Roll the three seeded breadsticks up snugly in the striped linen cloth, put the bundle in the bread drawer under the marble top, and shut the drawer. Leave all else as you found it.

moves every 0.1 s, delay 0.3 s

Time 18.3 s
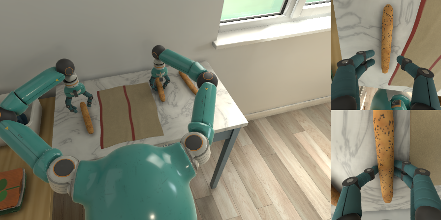C548 R488717490500600500402500479030t500477645i512524646m488524647e544663439 L397698433500600500591500542049t500533646i512467647m488467647e347657379

R499501500
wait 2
R497488498
R494476495500501500500
R488468489500506500500
R483470483500512500500
R475480477500524500500
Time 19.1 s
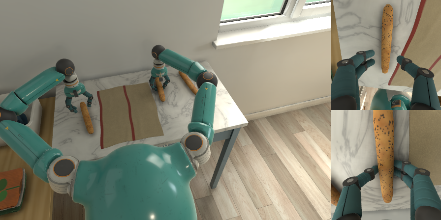C548 R487714489500600500402500479030t500477646i512524646m488523647e543661439 L397698433500600500591500542049t500533646i512467647m488467647e347657379

R469493473500535500500e489490499
R467500470499539500500e486491500
R466501469499540501500e486493500
R466501469500541501500e485494500
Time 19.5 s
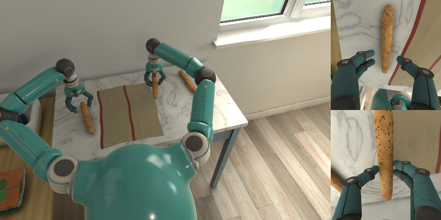C548 R479704481500600500400500506030t500477646i512524646m488523647e539656439 L397698433500600500591500542049t500533646i512467647m488467647e347657379

R466501470500541500500e480493500
R466501470499541500500e479493499
R467502470499540501500e478493499
R471505473500536501500e481496499
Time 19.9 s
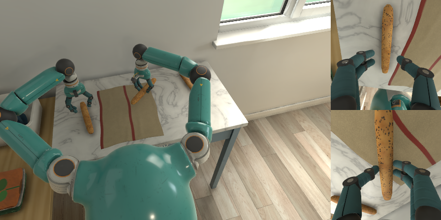C548 R464704468500600501421500561030t500477646i512524646m488523647e532653439 L397698433500600500591500542049t500533646i512467647m488467647e347657379

R476509478500530500500e483498499
R484517485499518500500e487504501
R490521491e494508502
R495522495500501501500e497510503
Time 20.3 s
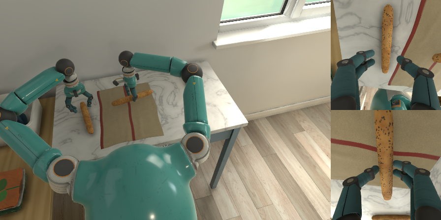C548 R451706456500600500465500594030t500477646i512524646m488523647e523651438 L397698433500600500591500542049t500533646i512467647m488467647e347657379

R497519497e499507502
R498511499e500504501
R499505500e499503501
hold
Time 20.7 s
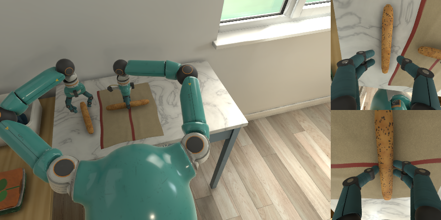C548 R447714452500600500475500597030t500477646i512524646m488523647e521654439 L397698433500600500591500542049t500533646i512467647m488467647e347658379

hold
hold
hold
hold
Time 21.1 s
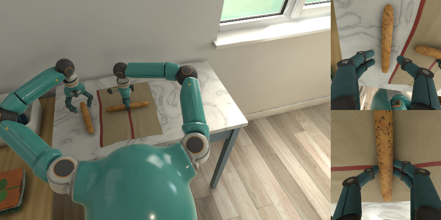C548 R446715451499600500475500597029t500476646i512523646m488523646e521654439 L397698433500600500591500542049t500533646i512467647m488467647e347657379

hold
hold
hold
hold
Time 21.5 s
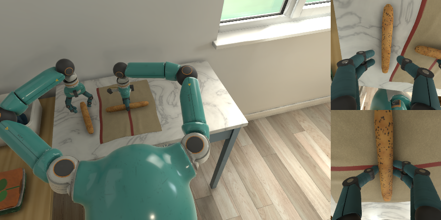C548 R446715451499600500475500597029t500476646i512523646m488523646e521655439 L397698433500600500591500542049t500533646i512467647m488467647e347657379

hold
R500500501500500500500
hold
hold
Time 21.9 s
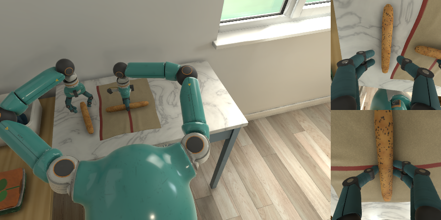C548 R446715451499600500475500597029t500476646i512523646m488523646e521655439 L397698433500600500591500542049t500533646i512467647m488467647e347657379

hold
hold
R500500500
hold
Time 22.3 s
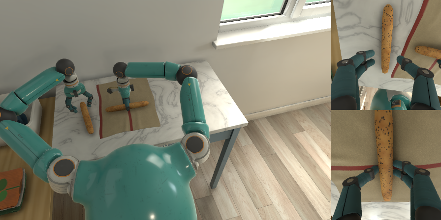C548 R446715451499600500475500597030t500476646i512523646m488523646e521654439 L397698433500600500591500542049t500533646i512467647m488467647e347657379

hold
hold
Rt500507498i500496500m500495499 L500510502
Rt500502499i500499500m500498500 L500520503t500498500i500501500m500501500
Rt500499500i500501500m500501500 L499529504t500499500i500502500m500502500
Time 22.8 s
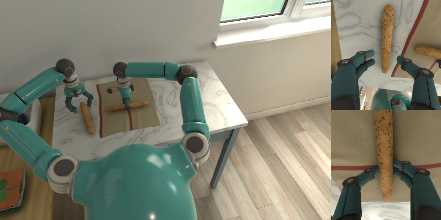C548 R446715451499600500475500597030t500476646i512523646m488523646e521654439 L397698433500600500591500542049t500533646i512467647m488467647e347657379

Rt500498500i500502500m500502500 L499532504
Rt500497500i500503500m500504500 L500528502
R500499501t500501500i500500499m500501500 L500520501
R501489501500500499500t500496500i500504500m500504500 L500510500
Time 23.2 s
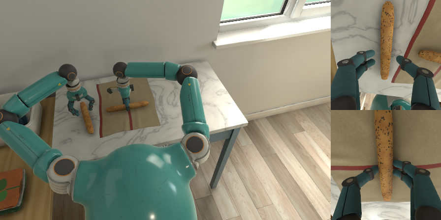C548 R446715451499600500475500597033t500475646i512525647m488524647e521654439 L396709434500600500591500542047t500532646i512468647m488468647e346662380

R504479502500501499500t500496500
R515474509500507500500t500492500i500507501m500507500
R529474518500514500500i500505500
R544482526500521500500i500504500
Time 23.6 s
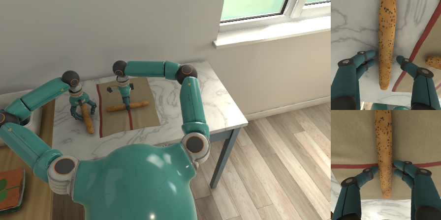C548 R447710452500600500476500597039t500471646i512527646m488528647e521652439 L397714434501600500591500542046t500532646i512469647m488469647e346664380

R552492531500525500500e541494495
R555498533500526500500
R556497534500526500500
R556498534499527500500
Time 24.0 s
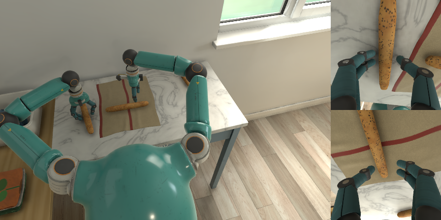C548 R464703462500600500504500600050t500466646i512532647m488533647e535649437 L397714434501600500591499542046t500532646i512469647m488469647e346664380

R556499534500527500500
R556499533500526499500e525501492
R555499533500526499500e519500493
R554500534500526500500e515502495
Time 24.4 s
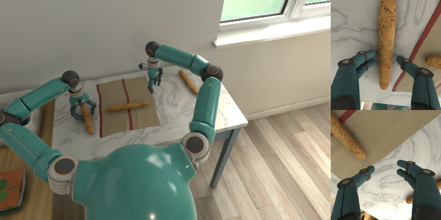C548 R488702477499600500543501590050t500466646i512533647m488533647e550651434 L397714434501600500591499542046t500532646i512469647m488469647e346664380

R555502534500526500500
R554502533500526499500
R550502530500524499500 L500501500
R538500523501518499500
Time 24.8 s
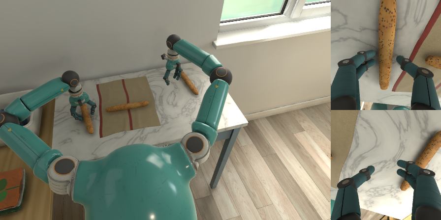C548 R512702492499600499575501567050t500466646i512533647m488533647e557652432 L397714434501600500591499542046t500532646i512469647m488469647e346664380

R526500516501512499500
R513500508501506499500
hold
R500500500500500500500
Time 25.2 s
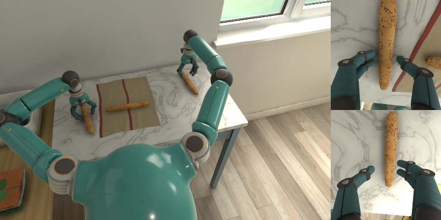C548 R530702502500600499590501543050t500466646i512533647m488533647e557654433 L397714434501600500591500542046t500532646i512469647m488469647e346664380

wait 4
L500501500
L500504500
L500506500
L500506500
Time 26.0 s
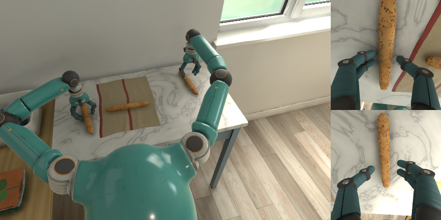C548 R531702503500600500591500541050t500466646i512533647m488533647e557654433 L397714434501600500591500542046t500532646i512469647m488469647e346664380

L500506500
L500506500
L500506500
L500500500
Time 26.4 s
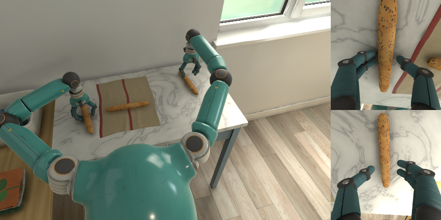C548 R531702503500600500591500541050t500466646i512533647m488533647e557654433 L397717434501600500591500542046t500532646i512469647m488469647e345665380

hold
hold
hold
hold
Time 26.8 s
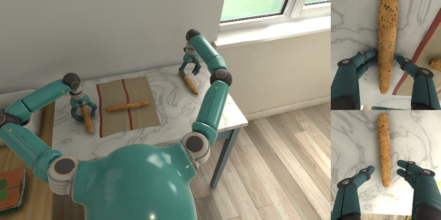C548 R531702502500600500591500541050t500466646i512533647m488533647e557654433 L396717434500600500591500542046t500532646i512469647m488469647e346665380

hold
Lt500492500i500508500m500508500
Lt500487500i500512500m500512500
Lt500488500i500512500m500512500
Lt500496499i500503499m500503499
Lt500494497i500503498m500504498
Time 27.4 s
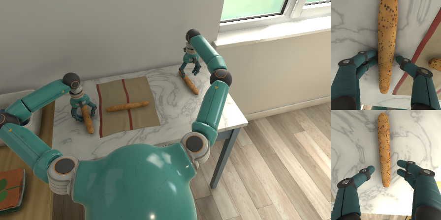C548 R531702502500600500591500541050t500466646i512533647m488533647e557654433 L396717434500600500591500542035t500526646i512474647m488475647e345665380

Lt500491496i500506497m500506497
Li500506498
Li500507498m500507498
Li500507499
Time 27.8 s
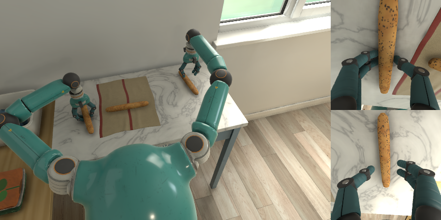C548 R531702503500600500591500541050t500466646i512533647m488533647e557654433 L396717434501600500591500542030t500524645i512476646m488477646e345665380

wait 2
L503488501
L508476501500499500500
L516469502502495500500
L523470502503490499500
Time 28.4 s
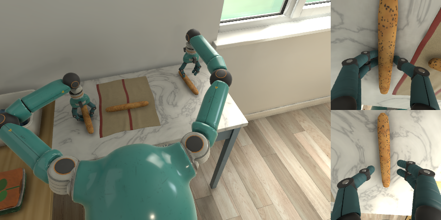C548 R531702503500600500591500541050t500466646i512533647m488533647e557654433 L397717434501600500591500542029t500523645i512477647m488477646e346665380

L531480502507479497500
L538492503510468496500
L543499503511463495500
L544501503512463495500e516492516
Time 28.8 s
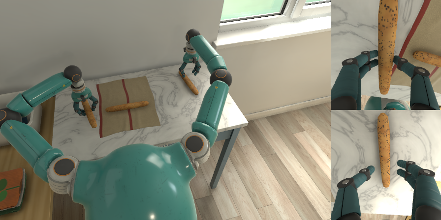C548 R531702503500600500591500541050t500466646i512533647m488533647e557654433 L404704435501600504585497552029t500523645i512477647m488477646e350660384

L544502502512463494500e521491519
L545502502512462494500e528491524
L545502503512462494500
L543502503511464495500
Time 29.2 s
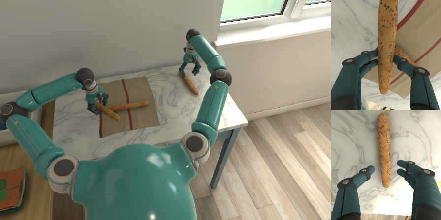C548 R531702503500600500591500541050t500466646i512533647m488533647e557654433 L423704437502597522547479586029t500523645i512477647m488477646e357657391

L538506503510469495500
L531511504508475496500
L520517505504486497500
L511521505501495499500
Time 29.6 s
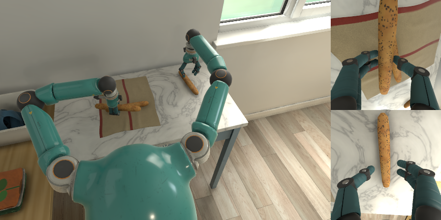C548 R531702503500600500591500541050t500466646i512533647m488533647e557655433 L442705438493592538495462592029t500523645i512477647m488477646e374654403

L503518507
L499511508
L498505506
hold
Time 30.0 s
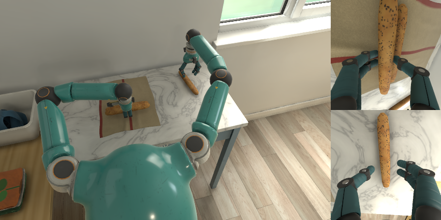C548 R531702503500600500591500541050t500466646i512533647m488533647e557655433 L449713440489591541478458588029t500523645i512477647m488477646e381658408

hold
hold
L500500501500500500500
hold
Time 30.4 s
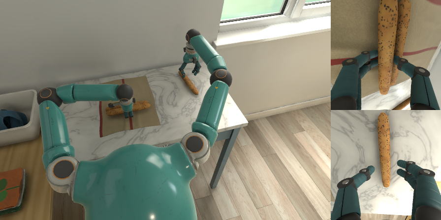C548 R531702502500600500591500541050t500466646i512533647m488533647e557655433 L449714442489590542478457588029t500523645i512477647m488477646e381659408

hold
hold
hold
R500508500t500501500i500499500m500499500 Lt500494499i500505499m500505499
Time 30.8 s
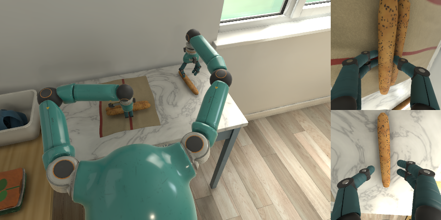C548 R531702503500600500591500541050t500466646i512533647m488533647e557655433 L449714442489590542478457587029t500523645i512477647m488477646e381659408

R499517499t500505499i500497499m500496499 Lt500498500i500501500m500501500
R499524499t500501500i500499500m500499500 Lt500501500i500499500m500499500
R499526499t500504500i500497500m500497500 Lt500502500i500498500m500498500
R499523499t500499500i500500501m500500501 Lt500503500i500497500m500497500
R499517499t500504500i500497500m500496500 L500499499t500500499i500501500m500501500
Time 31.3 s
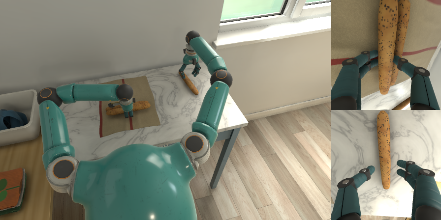C548 R530707502500600500591500541046t500468645i512531646m488531646e559657433 L449714442489590542478457587031t500524645i512476647m488476647e381659408

R500509499t500511500i500489500m500488500 L501491495499500500500t500504500i500497500m500497500
Rt500512500i500488500m500487500 L500481491499501500500t500498501i500503500m500503500
Rt500501500i500499500m500498500 L491474490498507501500t500497500i500503499m500502499
R500500500t500503499i500499499m500498499 L480473494496514502500t500498500i500503500m500503500
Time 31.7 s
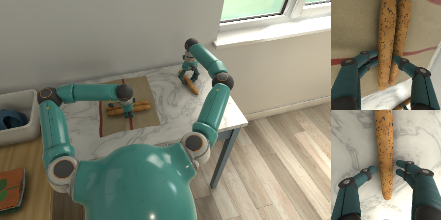C548 R530716502500600500591500541038t500472646i512528647m488527647e560660433 L449712441489590541478457588035t500526645i512474647m488474647e381658408

Rt500507497i500496498m500496498 L463480503493524503500t500498499i500503499m500503499
Rt500509497i500494498m500494498 L449489511491532505500t500495499i500505499m500505499
Rt500509497i500493498m500493498 L442493515490535506500t500499500i500501500m500501500
L442493516490536506500t500501501
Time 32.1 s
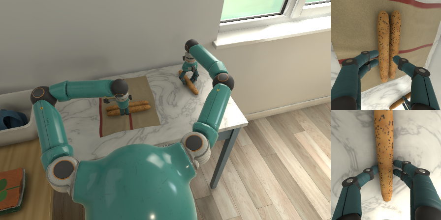C548 R530716502500600500591500541032t500475646i512524647m488524647e560660433 L443703439493592539492461592031t500525645i512476647m488476646e371654401

L442493516490537506500i500498501m500498501e473504475
Rm500493498 L443494515490537506500
L444494515490537505500i500499500
L444494515490537505500
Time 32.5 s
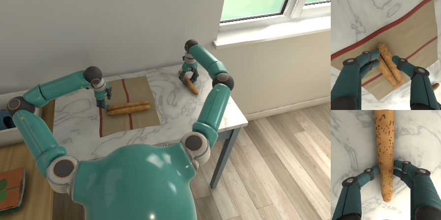C548 R530716502500600500591500541030t500477645i512524646m488523647e560660433 L419699445502597526542476587028t500523645i512478646m488478646e355657389

L447494514491535505500
L452494513492532505500
L463496510494525505500
L475497507496518503500e505492502
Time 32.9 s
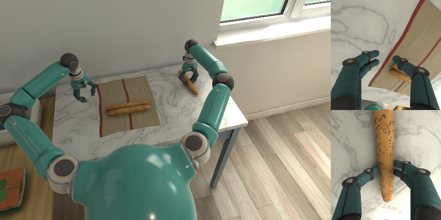C548 R530716502500600500591500541030t500477645i512524646m488523647e560660433 L395696452504599509583492555029t500524646i512477647m488477647e352659387

L487498503498510502500e503493501
Le501497500
L500501500
hold
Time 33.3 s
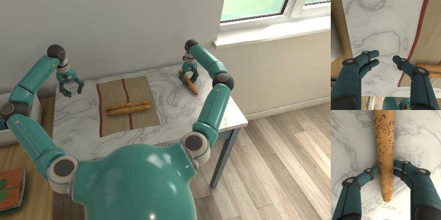C548 R530716502500600500591500541030t500477645i512524646m488523647e560660433 L380695456500600500597500526029t500524646i512477647m488477647e355657388

R499498500
R497487498
R493475495
R484469489500496500500
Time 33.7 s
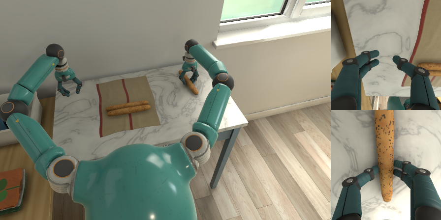C548 R530716502500600500591500541030t500477645i512524646m488523647e560660433 L380695456500600500597500524029t500524646i512477647m488477647e355657388

R474470483500490500500e497483496
R461480475500482500500e498486496
R452492468500476500500e497492499
R448499465499473500500e493494501
